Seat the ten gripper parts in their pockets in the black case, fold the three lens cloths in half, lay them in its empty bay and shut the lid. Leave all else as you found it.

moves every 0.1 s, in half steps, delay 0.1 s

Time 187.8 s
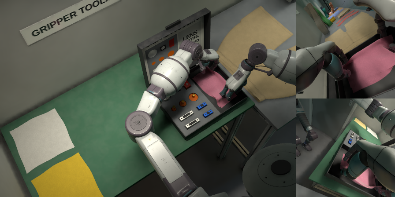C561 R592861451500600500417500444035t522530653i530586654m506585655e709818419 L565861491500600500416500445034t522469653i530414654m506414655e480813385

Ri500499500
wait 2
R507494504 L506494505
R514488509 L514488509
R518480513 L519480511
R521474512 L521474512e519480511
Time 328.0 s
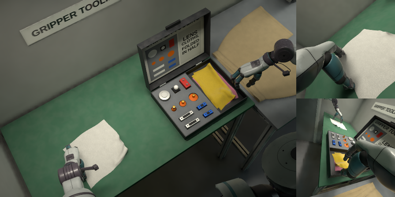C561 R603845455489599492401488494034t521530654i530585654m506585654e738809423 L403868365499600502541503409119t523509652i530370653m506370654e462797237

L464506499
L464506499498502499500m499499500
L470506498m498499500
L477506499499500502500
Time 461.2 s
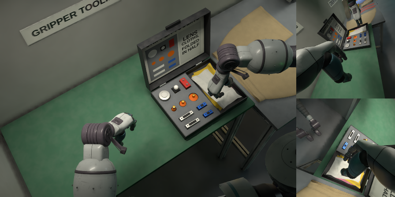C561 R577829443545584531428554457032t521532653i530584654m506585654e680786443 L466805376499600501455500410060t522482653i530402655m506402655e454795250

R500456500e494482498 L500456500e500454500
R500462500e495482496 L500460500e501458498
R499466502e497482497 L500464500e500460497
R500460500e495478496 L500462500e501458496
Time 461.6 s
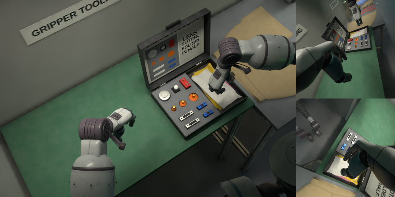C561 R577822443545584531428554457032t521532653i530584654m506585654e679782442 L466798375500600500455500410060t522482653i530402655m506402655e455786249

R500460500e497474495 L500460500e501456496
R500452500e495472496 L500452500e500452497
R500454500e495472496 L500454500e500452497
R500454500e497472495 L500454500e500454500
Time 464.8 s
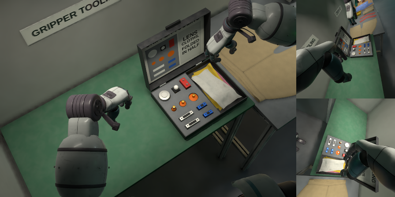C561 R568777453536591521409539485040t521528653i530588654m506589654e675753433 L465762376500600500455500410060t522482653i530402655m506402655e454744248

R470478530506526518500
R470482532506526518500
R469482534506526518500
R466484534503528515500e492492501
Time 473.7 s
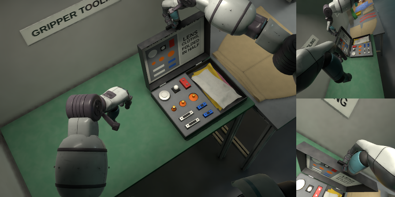C561 R517784500507599490445512583006t521546653i529572655m506573654e623743423 L465762376500600500455500410060t522482653i530402655m506402655e454745248

R514494480507500504500
R518492473509500505500
R524492465509500508500
R528492461511500509500
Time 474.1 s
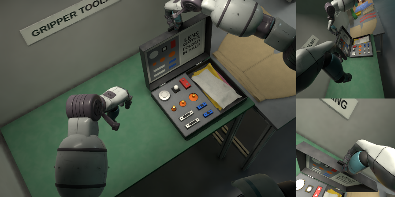C561 R520783496503600496445505583006t521546653i529572655m506573654e637744428 L465762376500600500455500410060t522482653i530402655m506402655e454744248

R528494461511498509500
R526496459512498507500e575500513
R526496459512500507500
R528498458511500509500
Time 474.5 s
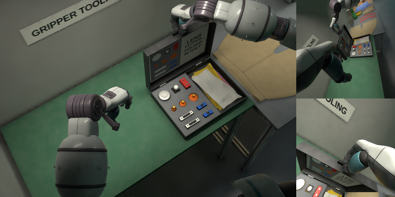C561 R526782488497600506445493583006t521546653i529572655m506573654e653744431 L465761376500600500455500410060t522482653i530402655m506402655e454744248

R528500458511500509500
R526500459511500509500
R526502459512500507500
R526504459512498507500e550506503
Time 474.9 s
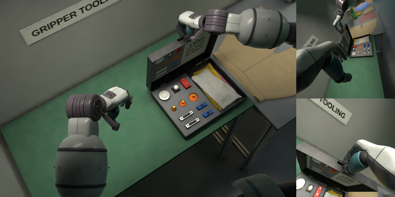C561 R532782478489598516446481582006t521546653i529572655m506573654e665747433 L465762376500600500455500410060t522482653i530402655m506402655e454744248

R526504459512498507500e548504502
R527506462509500508500e544510500
R525508461509500508500e543514499
R525510461512500507500e541516498
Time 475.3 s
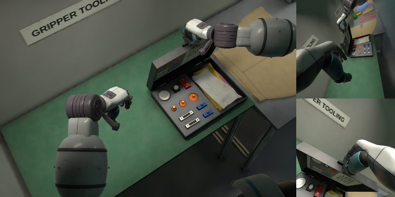C561 R536783472484596523447472580006t521546653i529572655m506573654e675749433 L465761376500600500455500410060t522482653i530402655m506402655e454744248

R526510459512500507500e538518498
R526512459512500507500e538518498
R525514461512500507500e537520497
R524514462512500507500e534522497
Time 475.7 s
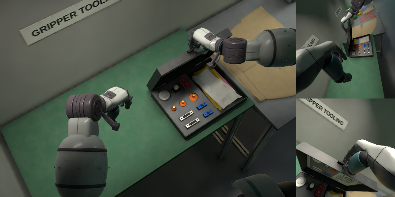C561 R541785464478592533449461576006t521546653i529572655m506573654e683753432 L465762376500600500455500410060t522482653i530402655m506402655e454744248

R525516464512500507500e532524496
R525518461512500507500e529526496
R524518462512500507500e528526495
R524520462512500507500e528530495
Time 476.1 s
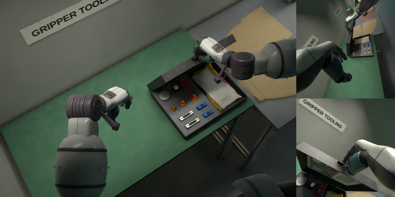C561 R547789455472586542452450572006t521546653i529572655m506573654e689759432 L465762376500600500455500410060t522482653i530402655m506402655e454744248

R521520468512500507500e524528494
R518518473510500506500e519524495
R514514480507500504500
R510510485504500501500
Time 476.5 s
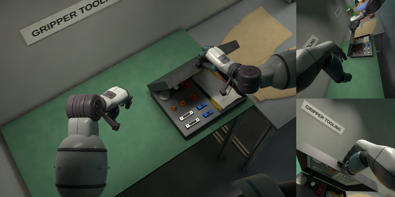C561 R550792450468582548454443568006t521546653i529572655m506573654e693764431 L465762376500600500455500410060t522482653i530402655m506402655e454745248

R504506493
R501502498
R500500500
hold
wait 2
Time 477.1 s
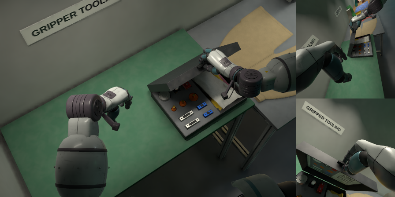C561 R551793450469582548454443568006t521546653i529572655m506573654e694765430 L465762376500600500455500410060t522482653i530402655m506402655e454745248

R504504495502500501500
R506508490505500504500
R511512483506500505500
R515516479509500505500
R518522473510500506500e516526493
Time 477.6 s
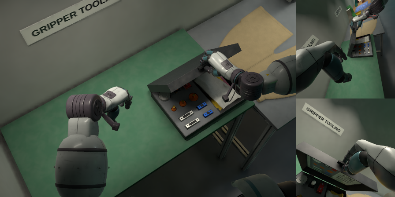C561 R552794447466579551456439566006t521546653i529572655m506573654e696769429 L465762376500600500455500410060t522482653i530402655m506402655e454745248

R519524471512500507500e518530491
R520528470512500507500e518534491
R520528470512500507500e516538490
R519530471512500507500e515538489
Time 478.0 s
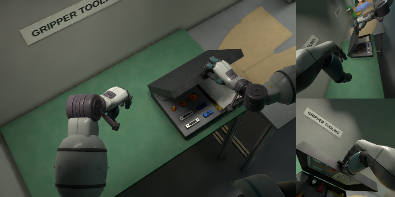C561 R557800441462572558460431560006t521546653i529572655m506573654e700776428 L465762376500600500455500410060t522482653i530402655m506402655e454745248

R518530473512500507500e515538489
R518532473512500507500e513538488
R518532473512500507500e514540486
R516532474512500507500e513538485
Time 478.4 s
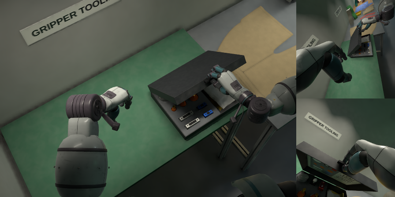C561 R560805436458565563464424554006t521546653i529572655m506573654e702784425 L465761376500600500455500410060t522482653i530402655m506402655e454744248

R516534474512500507500e512540486
R517534477512500507500e512540486
R517536477512500507500e510540485
R514536478512500507500e509536484
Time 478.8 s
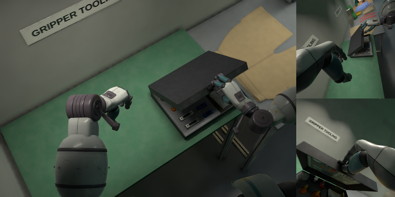C561 R563812431455557568468418547006t521546653i529572655m506573654e705792422 L465762376500600500455500410060t522482653i530402655m506402655e454745248

R514536480512500507500e507536482
R514538480512500507500e507536482
R514540480511500509500e506536484
R513540482512500507500e504534483
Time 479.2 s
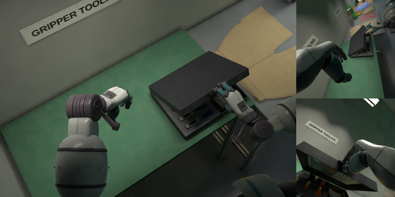C561 R566819426451548573473412540006t521546653i529572655m506573654e707799418 L465762376500600500455500410060t522482653i530402655m506402655e454745248

R511540483512500507500e503534481
R510540485512500507500e501534483
R510542485512500507500e500534484
R510542485512500507500e497532485
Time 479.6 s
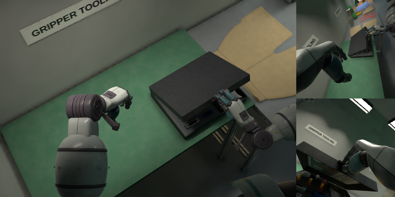C561 R569827423449539577478408532006t521546653i529572655m506573654e707807414 L465762376500600500455500410060t522482653i530402655m506402655e454745248

R509540486512500507500e494530485
R507542488512500507500e493530484
R507544488512500507500e492530485
R506542490512500507500e489528485
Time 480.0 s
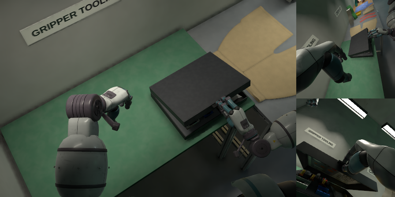C561 R571835420447529580484404523006t521546653i529571654m506573654e706813411 L465761376500600500455500410060t522482653i530402655m506402655e454745248

R505542491512500507500e488530487
R505540494510500506500e488526487
R504536495508500506500e488524490
R501524498506500505500e489516491
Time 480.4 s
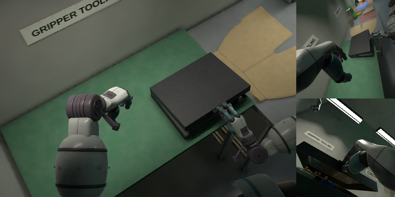C561 R572844417445518582490402515006t521546653i529571654m506573654e704818409 L465761376500600500455500410060t522482653i530402655m506402655e454745248

R501520498505502504500e492512494
hold
hold
hold
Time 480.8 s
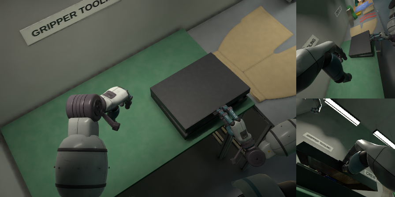C561 R572846417445515582492401512006t521546653i529571654m506573654e703820408 L465762376500600500455500410060t522482653i530402655m506402655e454744248

hold
R499500502
R499502502
R499506502503500500500
R500508500
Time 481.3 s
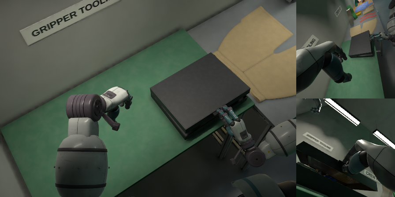C561 R573847417445514582492401512006t521546653i529571654m506573654e703820407 L465761376500600500455500410060t522482653i530402655m506402655e454744248

R500512500503500503500
R500512500
R500512500503500503500
R500510500
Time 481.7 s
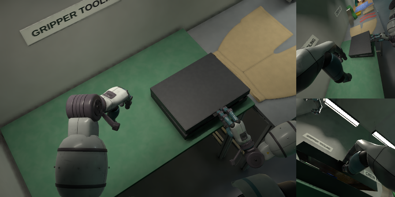C561 R573849416445512583493401510006t521546653i529571654m506573654e702822406 L465761376500600500455500410060t522482653i530402655m506402655e454744248

R500512500504500501500
R500512500
R500512500503500503500
R499510502
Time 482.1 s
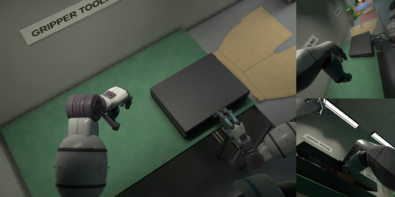C561 R573852416445509583495400507006t521546653i529571654m506573654e701824405 L465761376500600500455500410060t522482653i530402655m506402655e454744248

R499510502502500501500t500510497i501493498m500498499
R502508501503500500500
R502508501
R499506502502500501500e490502502
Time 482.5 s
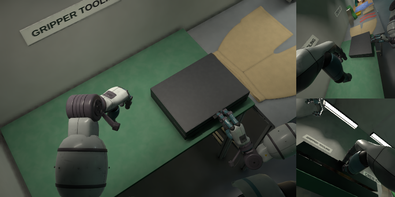C561 R573854416444507583495400506006t521546653i531571655m506572653e701825405 L465761376500600500455500410060t522482653i530402655m506402655e454744248

R499506502
R499506502502500501500
R499506502
R499506502502502501500
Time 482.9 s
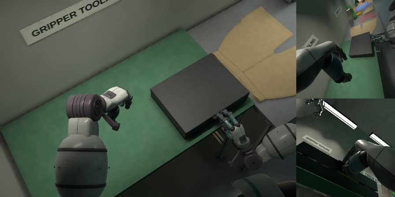C561 R573855416444506583497400505006t521546653i531571655m506572653e700826405 L465761376500600500455500410060t522482653i530402655m506402655e454745248

R499504502
R499504502503500500500
R499504502
R499504502
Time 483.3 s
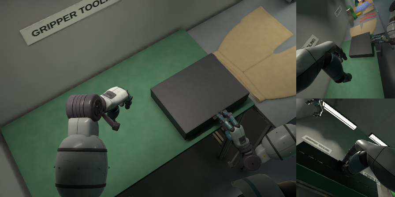C561 R573856416444504583497400503006t521546653i531571655m506573653e699826404 L465761376500600500455500410060t522482653i530402655m506402655e454745248

R499506502502500501500
R499506502
R499500502
R499498502498500499500
